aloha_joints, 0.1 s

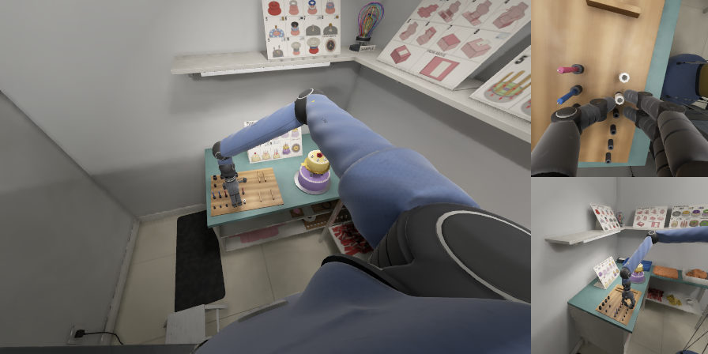R joints 84 28 -118 87 -63 1 -20, 751 -186 45, -11 -3 -99, -98 19 10, 11, tips 0 -18 177, 15 16 178, -15 17 178. Torso joints 916. Base. Camera 130 -44 912, 60 -32 -73, -48 -88 0
[1.462, 0.490, -2.063, 1.510, -1.105, 0.009, -0.349, 0.07, 0.000, -0.018, 0.177, 0.015, 0.016, 0.178, -0.015, 0.017, 0.178, 0.916, 0.000, 0.000, 0.000]

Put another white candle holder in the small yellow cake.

[1.462, 0.491, -2.063, 1.511, -1.104, 0.008, -0.348, 0.02, 0.000, -0.013, 0.177, 0.015, 0.010, 0.178, -0.015, 0.012, 0.178, 0.916, 0.000, 0.000, 0.000]
